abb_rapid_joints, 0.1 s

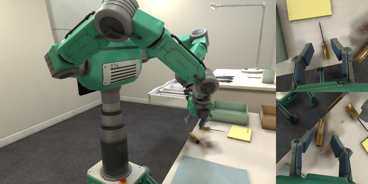R joints 115 9 41 88 -24 -46 84, 494 -45 66, -22 34 -91, 77 63 5, 40. L joints 105 20 60 114 58 64 111, 513 82 64, 52 -3 -85, 6 -100 8, 39. Torso joints 238. Base. Camera 700 -732 387, -55 80 -24, 83 56 -4
T_ROB_R: MoveAbsJ [115.3,9.4,40.7,88.1,-24.1,-46.1,83.8], vmax, fine, tool0;
T_ROB_R: g_MoveTo 39.6;
T_ROB_L: MoveAbsJ [105.5,19.8,59.8,114.5,58.2,64.3,111.0], vmax, fine, tool0;
T_ROB_L: g_MoveTo 39.0;
Set_torso [238.4];
Set_base [0.0,0.0,0.0];

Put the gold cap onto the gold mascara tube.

T_ROB_R: MoveAbsJ [114.4,5.7,39.4,84.8,-25.1,-48.8,83.8], vmax, fine, tool0;
T_ROB_L: MoveAbsJ [105.0,16.8,60.1,111.4,65.8,66.0,107.9], vmax, fine, tool0;
Set_base [0.1,-0.1,0.0];
